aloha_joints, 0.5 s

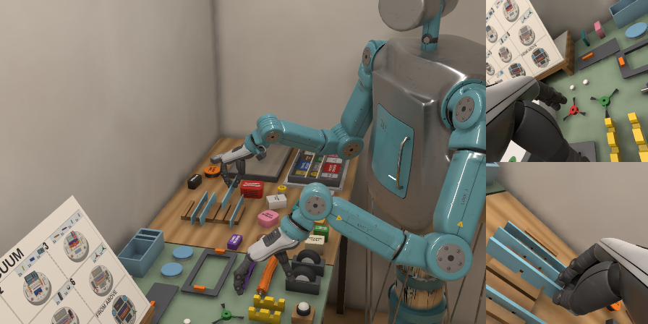R joints 13 17 -7 110 -8 -83 39, 488 -318 864, 6 -3 -100, 86 -50 7, 0, tips 15 39 124, 24 53 126, 7 54 125. L joints 27 25 -20 107 17 -84 25, 524 239 906, 0 0 -100, -100 0 0, 96, tips 15 12 123, 21 -106 124, 4 -106 125. Torso joints 345. Base. Camera 758 1203 1668, -18 -89 -43, -98 21 -3
[0.475, 0.439, -0.341, 1.870, 0.304, -1.458, 0.430, 1.00, 0.015, 0.012, 0.123, 0.021, -0.106, 0.124, 0.004, -0.106, 0.125, 0.224, 0.290, -0.117, 1.928, -0.133, -1.454, 0.674, 0.00, 0.015, 0.039, 0.124, 0.024, 0.053, 0.126, 0.007, 0.054, 0.125, 0.345, 0.000, 0.000, 0.000]

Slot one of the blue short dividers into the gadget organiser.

[0.474, 0.438, -0.341, 1.868, 0.303, -1.456, 0.430, 1.00, 0.015, 0.012, 0.123, 0.021, -0.106, 0.124, 0.004, -0.106, 0.125, 0.049, 0.321, 0.105, 2.095, -0.201, -1.601, 0.823, 0.00, 0.016, 0.049, 0.121, 0.022, 0.047, 0.124, 0.006, 0.050, 0.123, 0.345, 0.000, 0.000, 0.000]
